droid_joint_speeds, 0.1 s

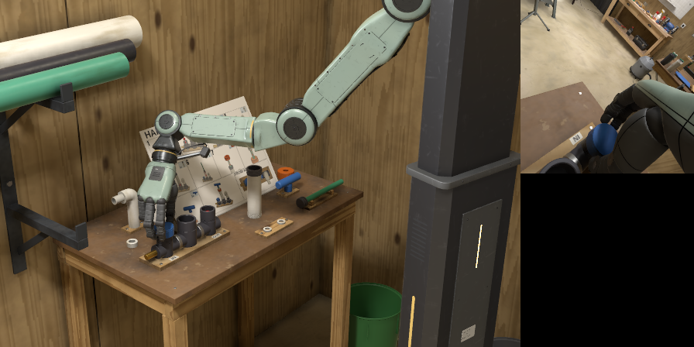R joints -39 32 58 37 -89 -90, 448 451 871, 0 0 -100, -61 79 0, 54, tips 20 19 149, 31 93 150, 8 93 150, -14 48 80. Torso joints 756. Base. Camera -1163 1301 1801, 75 -53 -40, -58 -81 0

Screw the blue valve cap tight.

[-0.06, 0.40, -0.72, -0.10, -0.20, -0.81, 0.53, 0.000, 0.000, 0.000, 0.000, 0.000, 0.000, 0.000, 0.000, 0.000, 0.000, 0.000, 0.000, 0.000, 0.000, 0.000, 0.00]
